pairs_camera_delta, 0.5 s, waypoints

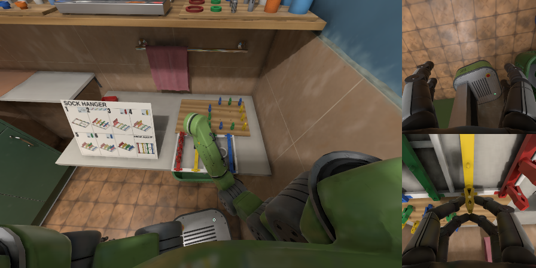R -16 -11 736, 0 9 100, -100 -5 1, 12, tips 18 -12 147, 18 16 146, -18 6 143, -18 -5 143. L -441 547 576, 0 58 82, 23 -79 56, 126, tips 18 74 147, 18 -74 147, -18 -74 147, -18 74 147. Base. Head -12 54. Camera 1471, 0 -58 -81

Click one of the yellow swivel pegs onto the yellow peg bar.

R: position x=+2 y=-9 z=-13 grip=+9 thumb thumb_x=+0 thumb_y=-6 thumb_z=+0 index index_x=+0 index_y=+5 index_z=+0 middle middle_x=+0 middle_y=+6 middle_z=+1 ring ring_x=+0 ring_y=-6 ring_z=+1 | L: position x=+0 y=+0 z=+0 rotation rx=+0.1 ry=+0.0 rz=+0.0
